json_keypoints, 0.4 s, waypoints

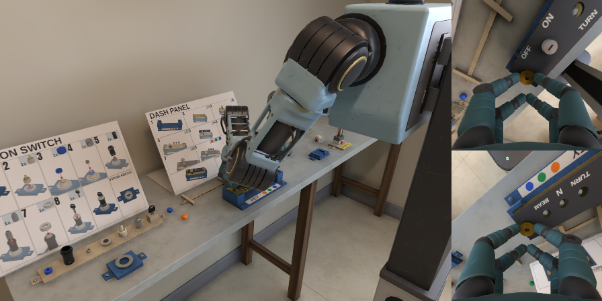R 449 -158 904, 5 -3 -100, 57 82 0, 18, tips 18 -16 130, 19 18 130, -19 7 127, -19 -7 127. L 430 63 904, -3 5 -100, -84 -55 -1, 18, tips 19 17 131, 19 -17 131, -19 -7 127, -19 5 128. Base. Camera -182 717 1454, 63 -64 -44, -71 -71 1
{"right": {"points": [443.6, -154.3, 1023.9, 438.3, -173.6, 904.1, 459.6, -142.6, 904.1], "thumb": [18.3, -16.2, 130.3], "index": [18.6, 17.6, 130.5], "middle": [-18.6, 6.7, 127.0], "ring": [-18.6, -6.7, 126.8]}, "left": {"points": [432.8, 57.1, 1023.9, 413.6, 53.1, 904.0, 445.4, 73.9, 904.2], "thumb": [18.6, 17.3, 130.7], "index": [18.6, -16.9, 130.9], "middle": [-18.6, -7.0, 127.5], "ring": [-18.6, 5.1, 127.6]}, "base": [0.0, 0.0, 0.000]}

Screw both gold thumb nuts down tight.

{"right": {"points": [433.8, -158.2, 1023.1, 422.2, -164.6, 903.3, 444.7, -166.1, 903.3], "thumb": [18.3, -8.5, 127.6], "index": [18.6, 1.8, 124.5], "middle": [-18.6, 3.0, 125.3], "ring": [-18.6, -3.0, 125.1]}, "left": {"points": [443.3, 58.7, 1023.9, 436.2, 70.6, 904.1, 457.2, 60.6, 904.1], "thumb": [18.4, 7.2, 127.4], "index": [18.6, -0.1, 124.8], "middle": [-18.6, -0.2, 124.1], "ring": [-18.6, -1.0, 125.0]}}
